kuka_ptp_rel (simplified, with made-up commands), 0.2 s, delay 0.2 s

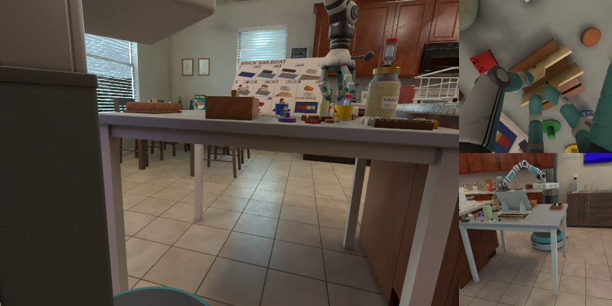R joints 5 52 79 0 49 -129, 693 -51 924, 0 0 -100, -57 82 0, 20, tips 0 -18 146, 113 -36 129, 11 15 147, -10 15 146, -113 -37 129. Torso joints 760. Base. Camera -91 -486 888, 60 77 -21, 79 -61 3

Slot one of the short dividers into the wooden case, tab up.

PTP_REL {A1 0.08, A2 0.67, A3 0.08, A4 0.18, A5 -0.90, A6 0.05}
GRIP(6.6)
SET_thumb({thumb_x 0.0, thumb_y 2.4, thumb_z 0.1})
SET_middle({middle_x -2.3, middle_y -2.9, middle_z -0.3})
SET_ring({ring_x 1.6, ring_y -1.6, ring_z 0.2})
